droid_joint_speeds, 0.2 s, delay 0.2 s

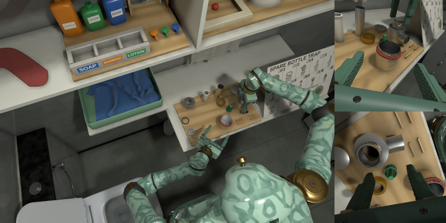R joints 96 57 -88 96 -127 108 -71, 522 -330 918, 0 0 -100, -97 25 0, 53. L joints 53 17 -84 116 0 -51 -108, 417 -149 903, 55 -80 -23, -82 -57 -1, 84. Torso joints 268. Base. Camera 163 199 1898, 41 -14 -90, -35 -94 -1

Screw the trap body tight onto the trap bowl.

[0.02, -0.01, -0.02, -0.15, 0.04, -0.01, -0.23, 0.52, 0.00, 0.00, 0.00, 0.00, 0.00, 0.00, 0.00, 0.24, 0.000, 0.000, 0.000, 0.00]
